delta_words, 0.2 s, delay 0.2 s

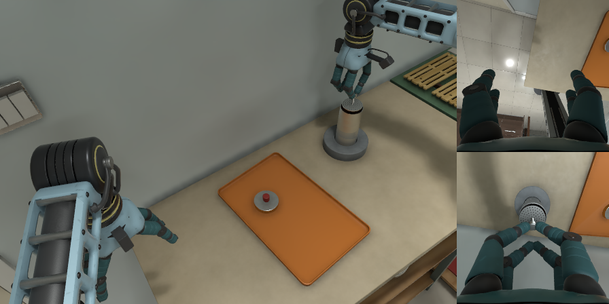R 247 592 731, 0 100 0, -74 0 -68, 6, tips 18 -11 130, 19 11 131, -19 6 131, -19 -5 131. L -208 514 259, 0 100 0, 74 0 68, 112, tips 19 66 131, 19 -66 131, -19 -66 131, -19 66 131. Camera 791, -8 74 67, 99 10 0

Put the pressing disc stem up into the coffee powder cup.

R left 1 down 7 near 1 close 6t500510496i497483492m500486493r500515492 L right 0 tipaway 0
